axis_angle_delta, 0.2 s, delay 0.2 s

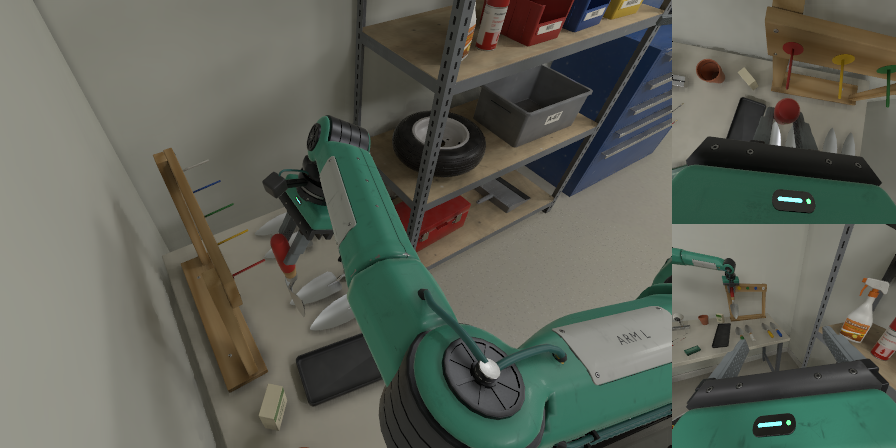R 404 -350 494, 59 80 -11, 79 -54 29, 110. L 557 569 329, 7 49 -87, 99 -14 1, 29. Camera 186 746 845, 53 -40 -75, -61 -79 -1

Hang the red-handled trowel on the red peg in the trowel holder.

right rotation: 0.37 -0.93 0.02 0.1
left position: -0.1 0.3 -1.0; gripper: 0.0
